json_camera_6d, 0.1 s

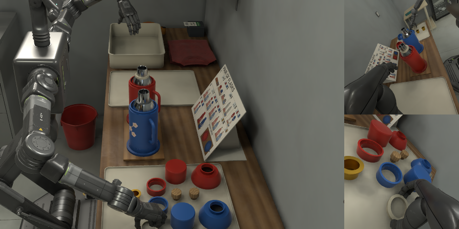R -82 401 1464, -3 82 57, 90 -23 36, 59, tips 15 7 124, 23 82 125, 6 81 125, -10 40 62, -21 40 56. L -234 -429 2036, -4 82 56, -51 -50 70, 96, tips 15 30 112, 21 -123 113, 4 -123 114, -12 -124 110, -29 -119 90. Base. Camera 1181, 4 -82 -57
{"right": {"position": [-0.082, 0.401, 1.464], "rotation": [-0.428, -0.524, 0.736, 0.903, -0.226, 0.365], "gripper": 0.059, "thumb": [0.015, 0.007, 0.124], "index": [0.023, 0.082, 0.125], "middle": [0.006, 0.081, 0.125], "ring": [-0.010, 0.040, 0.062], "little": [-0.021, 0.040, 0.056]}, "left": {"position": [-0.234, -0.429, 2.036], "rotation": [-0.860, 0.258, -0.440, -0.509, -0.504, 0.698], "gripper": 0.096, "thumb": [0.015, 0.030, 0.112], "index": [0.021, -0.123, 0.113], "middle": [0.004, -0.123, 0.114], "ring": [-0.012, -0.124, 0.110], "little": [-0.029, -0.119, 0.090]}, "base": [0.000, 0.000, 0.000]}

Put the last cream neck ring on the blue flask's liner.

{"right": {"position": [-0.081, 0.401, 1.465], "rotation": [-0.430, -0.524, 0.735, 0.902, -0.230, 0.364], "gripper": 0.045, "thumb": [0.016, 0.021, 0.124], "index": [0.023, 0.077, 0.125], "middle": [0.006, 0.076, 0.125], "ring": [-0.010, 0.040, 0.059], "little": [-0.020, 0.039, 0.054]}, "left": {"position": [-0.234, -0.429, 2.036], "rotation": [-0.860, 0.258, -0.441, -0.509, -0.504, 0.698], "gripper": 0.096, "thumb": [0.015, 0.031, 0.112], "index": [0.021, -0.123, 0.113], "middle": [0.004, -0.123, 0.114], "ring": [-0.012, -0.124, 0.110], "little": [-0.029, -0.120, 0.089]}, "base": [0.000, 0.000, 0.000]}
